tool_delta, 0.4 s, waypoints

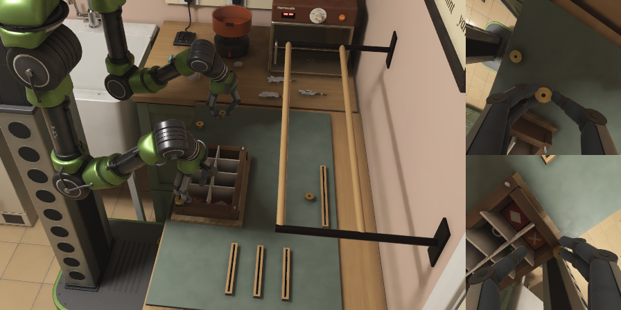R -99 977 883, -2 100 -3, -61 -4 -79, 50, tips 0 -34 146, 12 33 146, -12 33 146. L -27 996 1240, -4 100 -1, 95 4 30, 16, tips 0 19 145, 12 -15 147, -12 -13 146. Base. Camera 1091, 0 69 72, 100 -1 0

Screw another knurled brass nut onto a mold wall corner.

R574414508504500506501t500499500i500500500m500500500 L430415481501500513485t500485494i500512495m500510496 B500500500
